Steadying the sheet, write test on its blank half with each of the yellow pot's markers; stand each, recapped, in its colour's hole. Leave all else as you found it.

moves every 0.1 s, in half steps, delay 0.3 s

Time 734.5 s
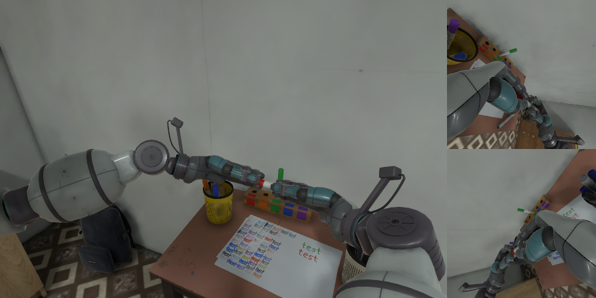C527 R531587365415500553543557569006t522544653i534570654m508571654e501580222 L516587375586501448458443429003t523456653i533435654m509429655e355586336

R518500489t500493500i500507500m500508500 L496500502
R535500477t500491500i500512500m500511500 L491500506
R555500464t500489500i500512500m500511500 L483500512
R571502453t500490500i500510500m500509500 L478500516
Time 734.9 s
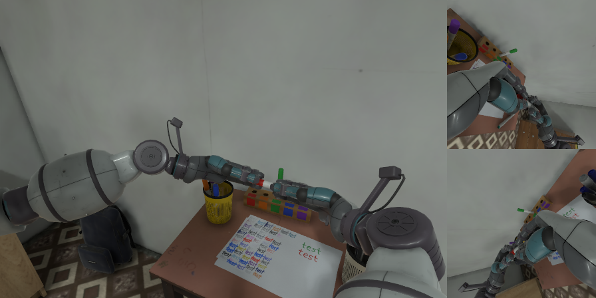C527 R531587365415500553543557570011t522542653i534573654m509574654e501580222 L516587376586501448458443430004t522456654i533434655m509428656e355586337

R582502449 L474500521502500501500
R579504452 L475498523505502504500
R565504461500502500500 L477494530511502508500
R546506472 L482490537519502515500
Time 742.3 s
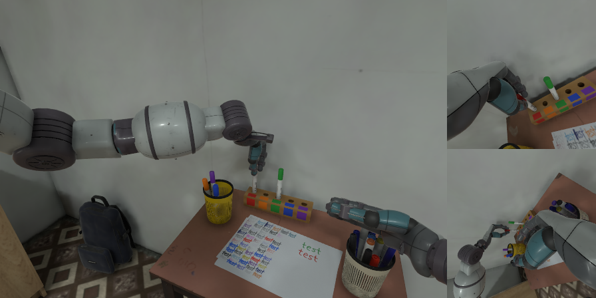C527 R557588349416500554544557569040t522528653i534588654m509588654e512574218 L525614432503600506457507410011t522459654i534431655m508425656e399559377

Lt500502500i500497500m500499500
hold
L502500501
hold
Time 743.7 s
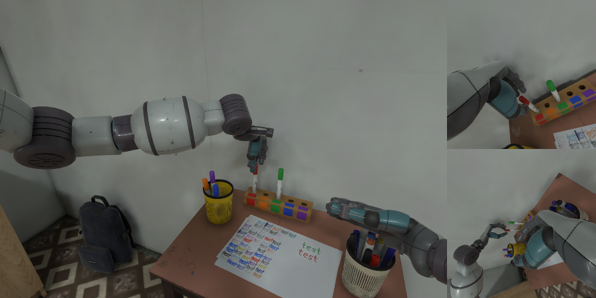C527 R557588349416500554544557569040t522528653i534588654m509588654e512574218 L524609433503600506457507410030t522467653i534417654m509417654e399558378

L431474432503502502500e428518498
L428476430503502502500e429518494
L428480430503502502500e432516491
L429486428505502504500e434516490
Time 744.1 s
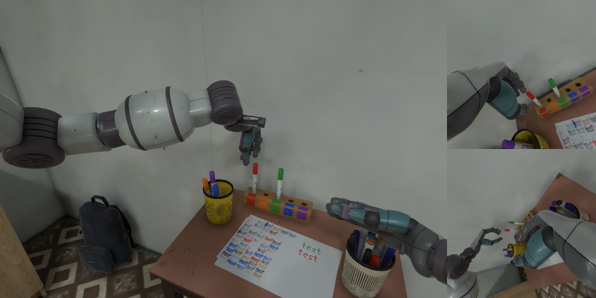C527 R557588349416500554544557569040t522528653i534588654m509588654e512574218 L516598425503600509456509410030t522467653i534417654m509417654e389560380

L432496431505502504500e437514487
L436506436503502502500e441514485
L451508452
L467514467500502503500
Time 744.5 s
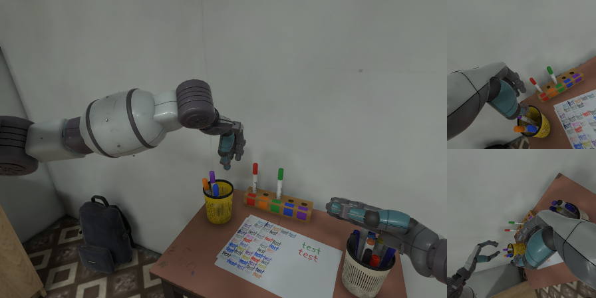C527 R557588349416500554544557569040t522528653i534588654m509588654e512574218 L501593410503599512455512412030t522467653i534417654m509417654e374563378

L487508485
hold
hold
hold
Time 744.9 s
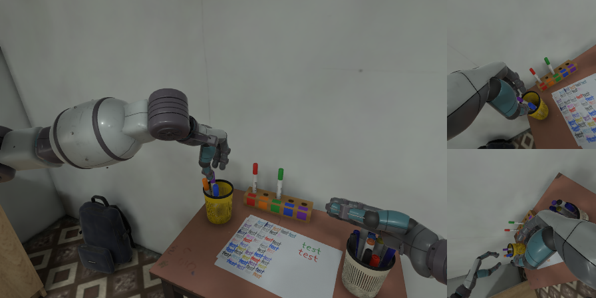C527 R556588349416500554544557569040t522528653i534588654m509588654e512574217 L491595399502599515454514413030t522467653i534417654m509417654e363566375

L500514503
L503530510
L503548515
L504554518
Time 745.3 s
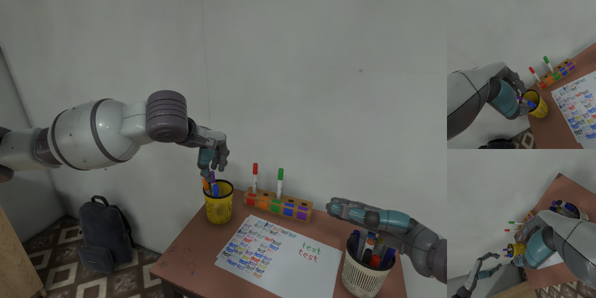C527 R557588349416500554544557569040t522528653i534588654m509588654e512574218 L490595399502599515453514413030t522467653i534417654m509417654e363566375

L503552512e496504495
L501542508500500500500
L501534508
L501532506
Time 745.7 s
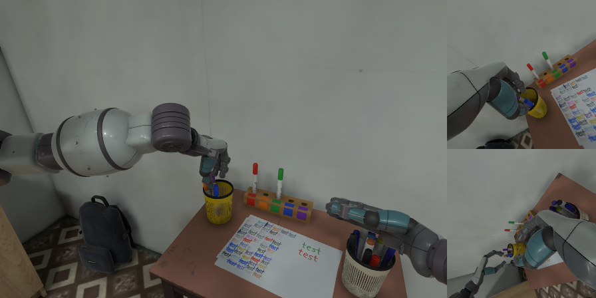C527 R557588349416500554544557569040t522528653i534588654m509588654e512574217 L491604402501599514453513413030t522467653i534417654m509417654e363567373

L500526503
L500520503
hold
hold
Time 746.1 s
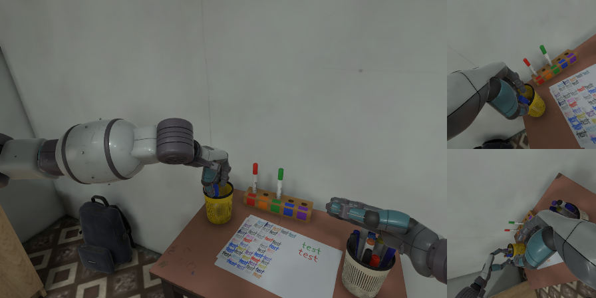C527 R557588349416500554544557569040t522528653i534588654m509588654e512574217 L491612403501599514453513413030t522467653i534417654m509417654e362568372

hold
Lt499497500i500502500m500503500
Lt499495500i500504500m500505500
Lm500505500
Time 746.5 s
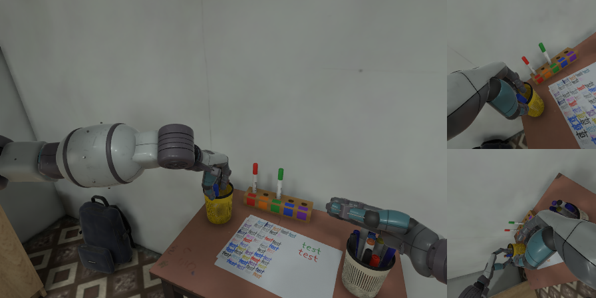C527 R557588349416500554544557569040t522528653i534588654m509588654e512574217 L491614404501599514453513413030t522467653i534417654m509417654e362569371

Lt500496500i500504500m500505500
Lt500496500i500504500m500505500
Li500504500m500505500
Lt500496500i500504500m500505500
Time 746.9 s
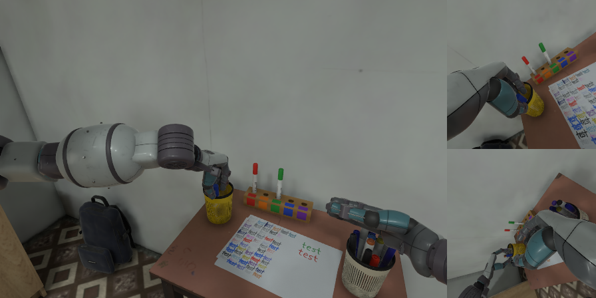C527 R557588349416500554544557569040t522528653i534588654m509588654e512574217 L491614403501599514453513413022t521463653i534420654m509421654e362569371

Lt500496500i500504500m500505500
Lt500496500i500504500m500505500
Lt500501500i500504500m500500499
Li500505500m500499499
